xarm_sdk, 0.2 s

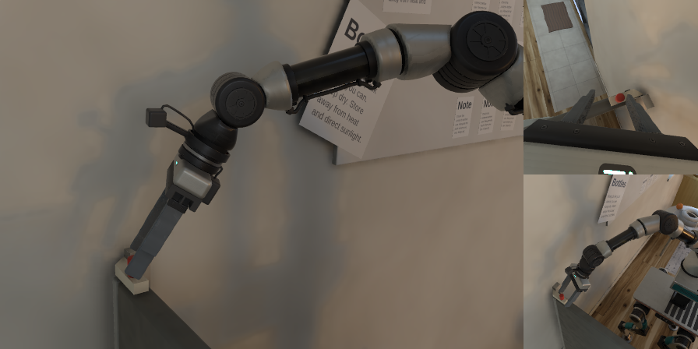R 494 615 1063, 24 44 -87, 87 -49 0, 74. Camera -159 917 1392, 75 -61 -27, -62 -79 5
arm.set_servo_cartesian([494.5, 614.6, 1063.5, 180.0, -30.0, 60.7])
arm.set_gripper_position(491)

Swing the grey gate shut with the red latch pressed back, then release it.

arm.set_servo_cartesian([472.4, 591.7, 1121.5, 179.8, -29.9, 60.8])
